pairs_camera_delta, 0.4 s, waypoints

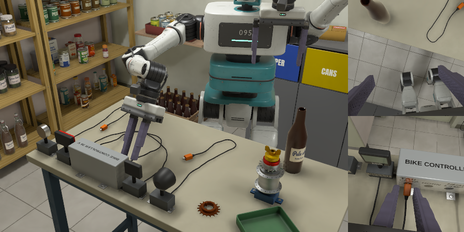R -134 116 1167, -29 96 4, -82 -27 51, 28. L 325 -177 1224, 1 87 48, -99 -7 15, 128. Base. Camera 735, -1 -87 -49

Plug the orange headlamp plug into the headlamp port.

R: position x=+152 y=-23 z=+53 rotation rx=+3.8 ry=+21.2 rz=+7.5 | L: position x=+0 y=+0 z=+0 | base forward=+0 left=+0 turn_left=+0.0
